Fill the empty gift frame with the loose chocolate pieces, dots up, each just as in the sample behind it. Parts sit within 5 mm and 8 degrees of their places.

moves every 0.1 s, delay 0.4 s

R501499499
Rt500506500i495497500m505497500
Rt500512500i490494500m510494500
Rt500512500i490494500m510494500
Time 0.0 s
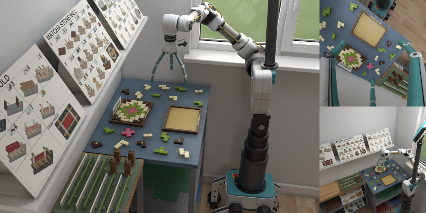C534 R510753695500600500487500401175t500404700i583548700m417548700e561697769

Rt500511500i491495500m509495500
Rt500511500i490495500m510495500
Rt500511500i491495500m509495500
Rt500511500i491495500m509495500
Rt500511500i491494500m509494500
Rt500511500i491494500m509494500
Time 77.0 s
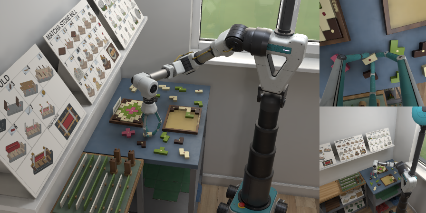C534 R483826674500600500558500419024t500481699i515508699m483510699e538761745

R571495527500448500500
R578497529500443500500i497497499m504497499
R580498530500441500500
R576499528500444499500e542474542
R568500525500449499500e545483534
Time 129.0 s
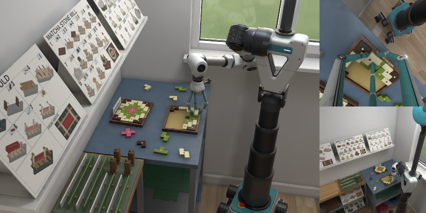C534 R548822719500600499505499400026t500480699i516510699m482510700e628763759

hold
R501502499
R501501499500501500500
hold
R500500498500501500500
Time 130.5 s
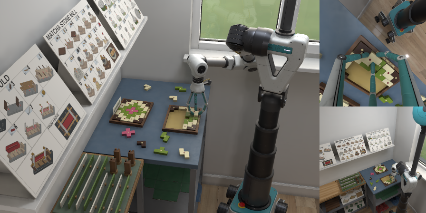C534 R548823719500600500502500400026t500480699i517510699m483510699e628764758

R500499499
hold
hold
R500499499500499500500
R500500499500498500500
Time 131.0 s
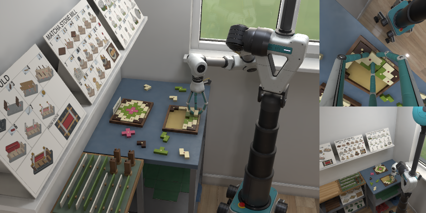C534 R548822719501600500500500400026t500480699i517510699m483510699e628764758

R501501500
R501502499
R501502499
R501502499
hold
R501501498501501500500
hold
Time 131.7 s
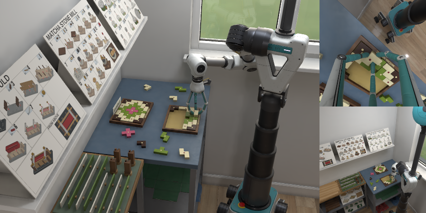C534 R548823719501600500501500400026t500480699i517510699m483510699e627764758

Ri496499499m505495498
hold
hold
hold
R500499499t500503500i497499500m504497499
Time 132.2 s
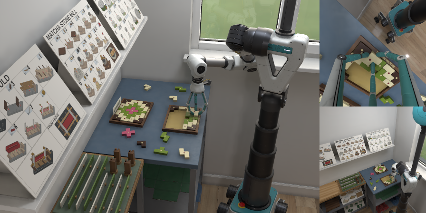C534 R549823719501600501501501400026t500480699i517510699m483510699e628764758

Rt500501500i499500500m501499500
Rt500499500i501500500m499500500
Ri501501500m499501500
Rt500498500i502501500m499501500
R500498499t500497500i502501500m498501500
R501494499t500495500i505503500m496502500
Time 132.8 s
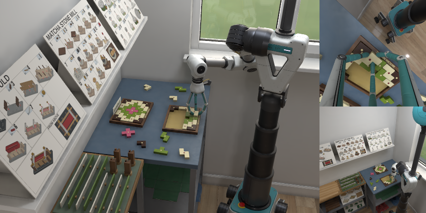C534 R548823719501600501501501400027t500480700i517510700m482510700e628765758

R501491499500499500500
R500491502500495500500
R499494507500489500500i501500500
R496497516499477500500
R494498525499465500500
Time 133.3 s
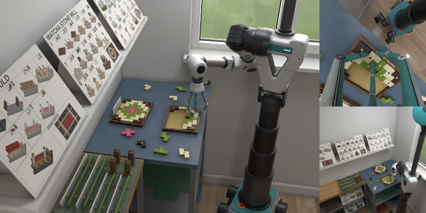C534 R548823719501600501501501400032t500477700i519511700m480511700e627765758

R491499534499453501500e499467528
R490499541499444501500e503475518
R489499544498439501500e506486507
R488499546499437500500e505497500
R488499546499435500500e502501498
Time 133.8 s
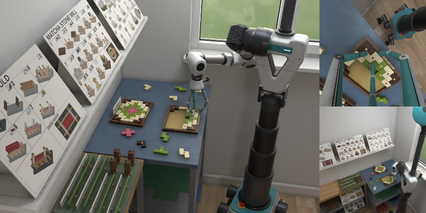C534 R548821723501600500519500402040t500474700i523513700m477513700e626759763

R488499547499435500500e498502499
R488499547499434500500e495501502
R488499547500434500500e492500504
R488499547500434500500e490494509
R488498546500434499500e488494509
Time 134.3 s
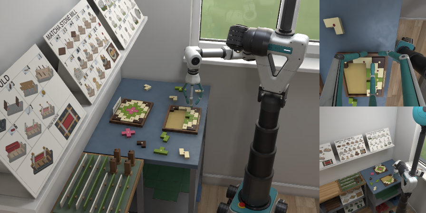C534 R543821739501600499582498442040t500474700i523513700m477513700e628753767

R488499547500435499500e487496508
R488499546500435499500e487500505
R488499546501434500500e487497507
R488498546501434500500e488497507
R489498546502434500500e488499505
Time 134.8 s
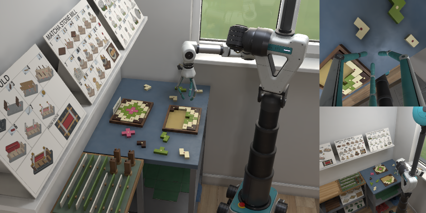C534 R539821756503600499599497515040t500474700i523513700m477513700e626752769

R489499546502435500500e488502503
R490500543502439500500e488504501
R491502538501445500500e489507499
R493505529501457500500e490507498
R495509520501469500500
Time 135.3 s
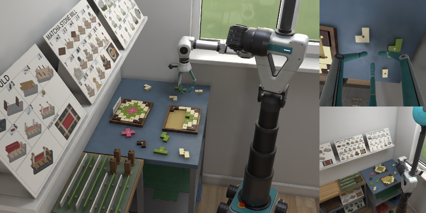C534 R535821776504600502546496589040t500474700i523513700m477513700e622751771

R497509511501482500500
R499508505
R500505501
hold
hold
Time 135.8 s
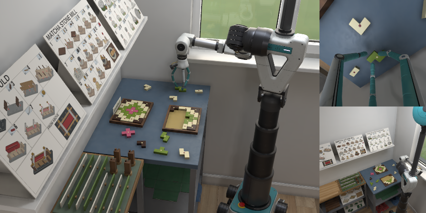C534 R531823790501600505481495598040t500474700i523513700m477513700e620753771

hold
hold
R501503498
R501508498
R501511498
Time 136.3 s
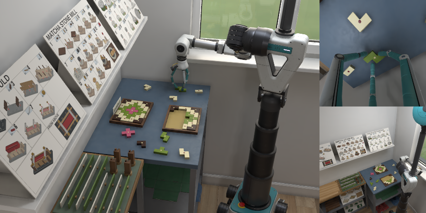C534 R531825792501600506473495596040t500474700i523513700m477513700e619753771

R501511498
R501508498
hold
hold
hold
Rt500503500i497498500m503498500
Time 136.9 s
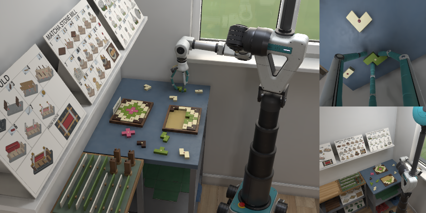C534 R531828792501600506473495596040t500474700i523513700m477513700e619754770

Rt500505500i495497500m505497500
R501499499501500500500i495497500m505497500
Rt500505500i495497500m505497500
R500499499t500502499i496498498m504498498
Rt500502499i495498498m505498498
R500497499i496498498
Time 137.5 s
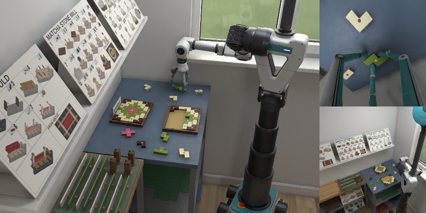C534 R531829791501600505473495596036t500476699i521512700m479512700e619754770

R500488499m504498499e497499502
R500478498e497496504
R500474492500504500500
R499475483500511500500
R498481466500523500500
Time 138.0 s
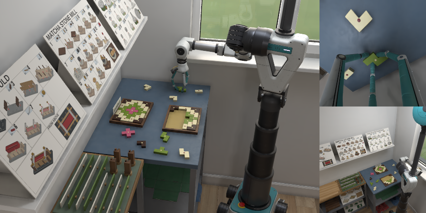C534 R531829791501600506473494596027t500480699i517510699m482510699e619754770

R496486450500535500500e488525485
R495492432500548500500e483538475
R494495420500557500500e479535477
R494497413500563499500e477524486
R493497411500565499500e474512497
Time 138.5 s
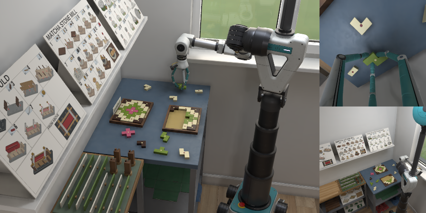C534 R531822788501600506482494598027t500480699i517509699m482510699e619753771

R494498410500566499500i496499499e470506502
R494498410500566500500e467505503
R495499415500562500500e466504502
R496500423499556500500e466504502
R498502440499544500500e471501503
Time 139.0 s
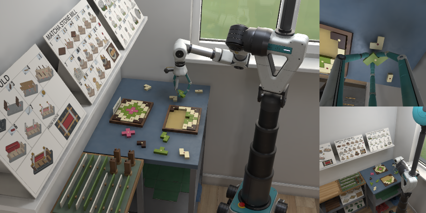C534 R528820760505600504549494587027t500480699i517509699m482510699e613764764

R499504457499532500500i497499499e478499503
R500504475499519499500e486498503
R500504487
hold
hold
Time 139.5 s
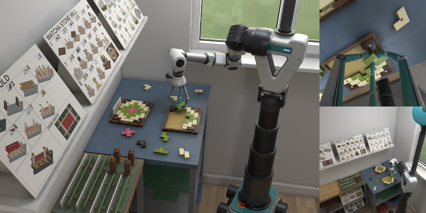C534 R525821729506600500596495528027t500480699i517509699m482510699e602765765

hold
hold
R501499499
hold
hold
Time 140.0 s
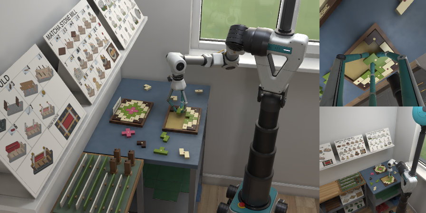C534 R525822723506600498599494512027t500480699i518510699m482510699e599765766

R501500499500498500500
R501501499500496500500
R501502499
R500503499
R500504499
R500506499
R500508499
R501509499
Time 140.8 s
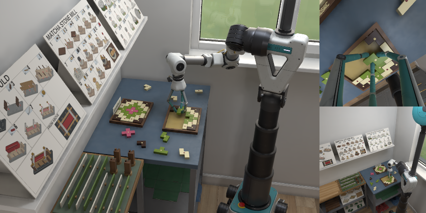C534 R525823723507600498599494515027t500480699i518510699m482510699e599765766

R502507499
R503505500
hold
hold
hold
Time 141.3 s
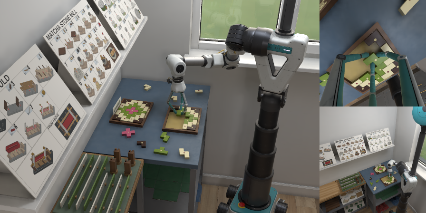C534 R525826723506600498599494515027t500480699i518510699m482510699e599765766

hold
Rt500501500i498499500m502499500
Rt500499500i500500501m501500500
Ri501501500m499500500
Rt500498500i501501500m498501500
Rt500498500i502501499
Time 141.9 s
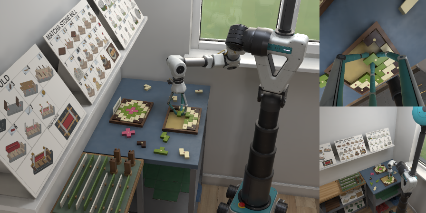C534 R526827723506600498599494515027t500480699i518510699m482510699e601765766

R500497499t500498500i502501500m498502500
R500490499t500498500i503502500m498502500
R501483499t500498500
R504482504501498500500m499501500
R508485510501495500500
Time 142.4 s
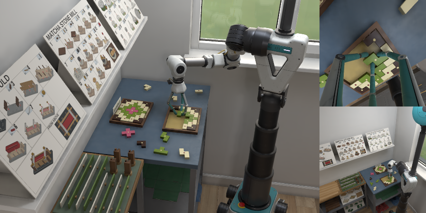C534 R526827723506600498599494515031t500478699i519511699m480510700e601765766

R514490524501490500500t500499501e517482514
R521494537501484500500e530474518
R529496550501479500500e542464520
R533497560501475501500e553464515
R537498565501473501500e561475501
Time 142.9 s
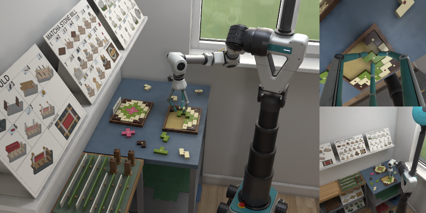C534 R526823724506600499598494517037t500475699i522512699m478512700e600763767

R538498568502472501500e564489487
R539498568502471501500e562499476
R539499569502471501500e556498475
R539499569502471501500e550497475
R539500569502471501500e543496477
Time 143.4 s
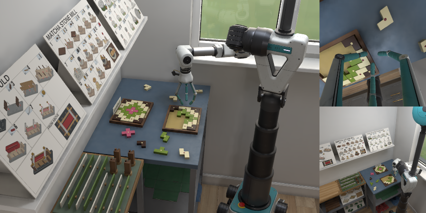C534 R538821745506600501589494545038t500474700i522512699m478513700e616752773

R537500565502472501500e535500477
R533502558502475501500e526504478
R526506544501481501500e517505483
R519510531501486501500e510504489
R511510517
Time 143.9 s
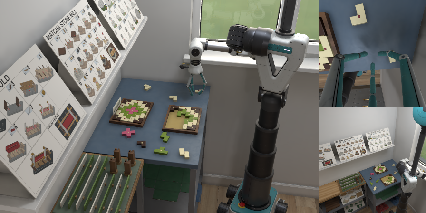C534 R551821769503600504570495572038t500474700i522512699m478513700e639750763

R506508508
hold
R501502500
hold
hold
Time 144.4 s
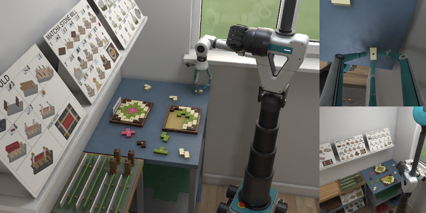C534 R560824786501600506550495587038t500474700i522512699m478513700e647751757

hold
R501504498
R501508498
R501511498
R501511499
hold
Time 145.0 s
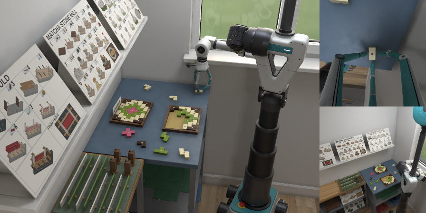C534 R561825787501600506549494587038t500474700i522512699m478513700e647751756

R501504499
hold
hold
Rt500504500i498499500m503498500
Rt500506500i496498500m505497500
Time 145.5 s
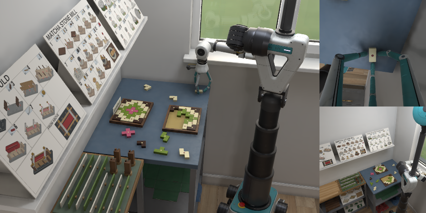C534 R561829787501600506549494587038t500474700i522512699m478513700e647752756

Ri496498500m505497500
Rt500504500i496498500m504498500
Rt500504499i496498499m504498499
Rt500504499i496498499m505497499
R500498499t500504499i496497499m505497498
R500488499i496497499
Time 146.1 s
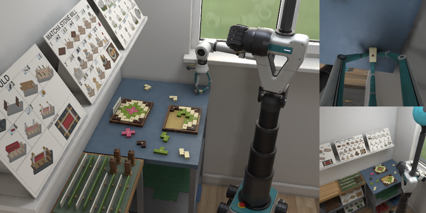C534 R561829787500600506549494587027t500480700i518510699m483510700e647752755

R499478498
R496473493501504500500m503498499e496495507
R492475486500509500500e491502505
R482481472500520500500e481514503
R472487459500530499500e469527501
R461492445500541499500e456540497
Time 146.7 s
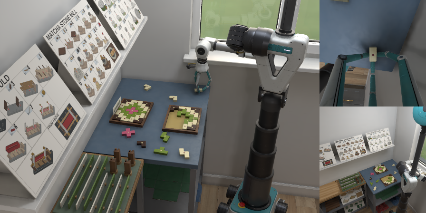C534 R561827787501600506549494587024t500482699i517510699m485509699e647752756

R454495435500549499500e447537502
R450497429500553500500e441526511
R448497427501556500500e437514521
R449498426500556500500e432507524
R449498425500557500500e426504523
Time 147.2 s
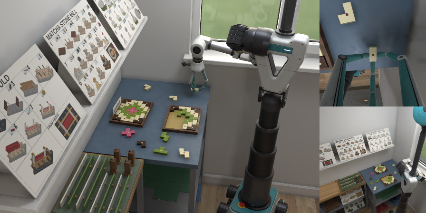C534 R552820775503600506574494567023t500482699i517510699m485509699e640757757

R449499425500557500500e422503519
R450499426500557499500e420501514
R453499431500553499500e422499510
R459500437500548500500t500504499i495496499m502499500e429496506
R468502451500538500500e444493505
